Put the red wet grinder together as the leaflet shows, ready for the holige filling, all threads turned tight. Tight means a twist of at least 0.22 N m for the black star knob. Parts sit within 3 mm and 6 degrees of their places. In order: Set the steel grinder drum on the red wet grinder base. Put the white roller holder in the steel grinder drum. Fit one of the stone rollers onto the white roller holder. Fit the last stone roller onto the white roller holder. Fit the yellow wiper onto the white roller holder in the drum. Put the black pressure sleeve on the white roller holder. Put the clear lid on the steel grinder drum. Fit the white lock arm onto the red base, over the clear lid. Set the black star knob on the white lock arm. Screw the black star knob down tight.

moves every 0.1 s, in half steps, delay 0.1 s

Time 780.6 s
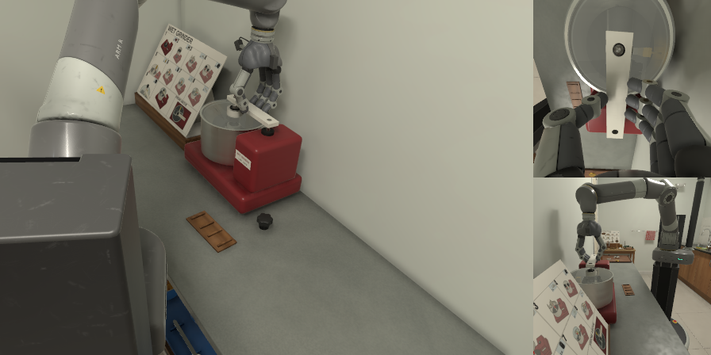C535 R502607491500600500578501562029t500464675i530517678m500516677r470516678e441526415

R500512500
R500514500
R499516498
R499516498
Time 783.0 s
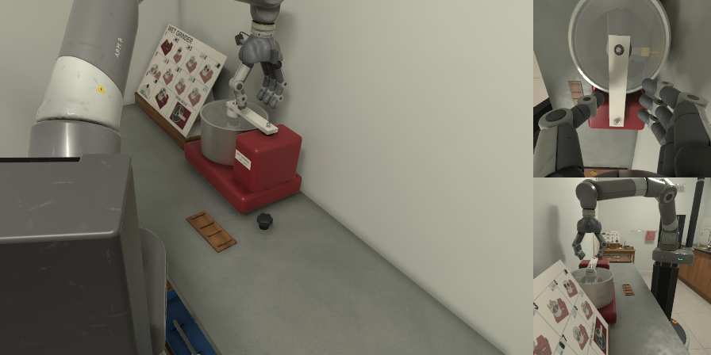C535 R502599490500600500582500558061t500456676i530541678m500541678r470541678e442523412

R518442456497550499500e486482485
R525458436498560501500e482478478
R533472419499566498500
R537494410499570498500
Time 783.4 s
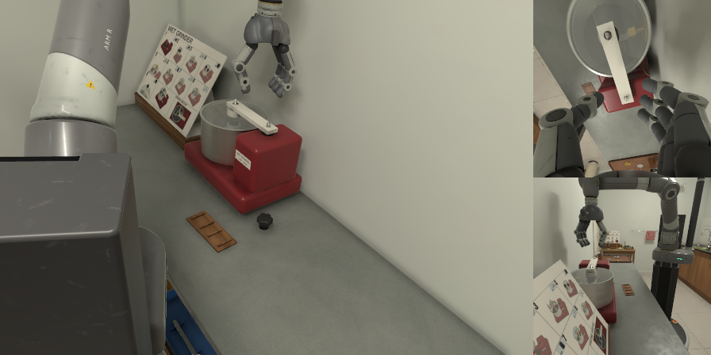C535 R507588479500600499598500520061t500456676i530541678m500541678r470541678e438518407

R537512410497570499500
R536530413497570499500
R534544417496572498500e475518513
R529554420495572499500e476532526
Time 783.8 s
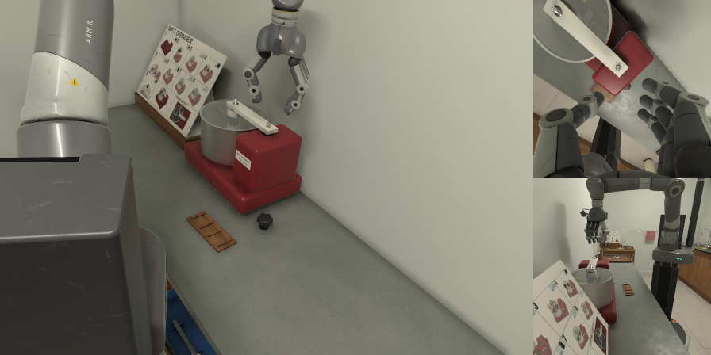C535 R514590462500600499596499473061t500456676i530541678m500541678r470541678e434516405

R526564426496570500500e482538532
R522574436497570499500e484548540
R515582444497570499500
R507590454497572499500
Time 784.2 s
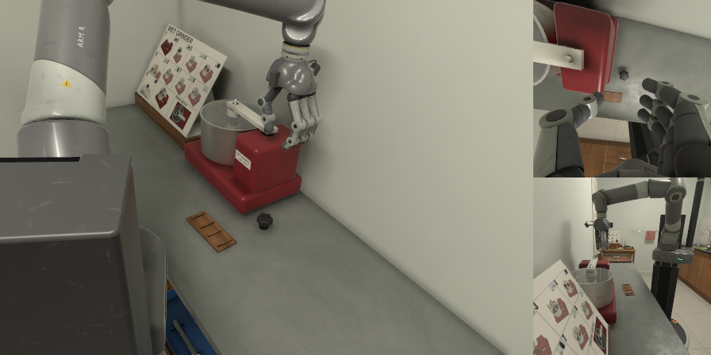C535 R521607444499600496562498421061t500456676i530541678m500541678r470541678e429528415

R504594465497572499500
R498594478496568500500
R490592487497564502500
R486584497498560501500e487588536
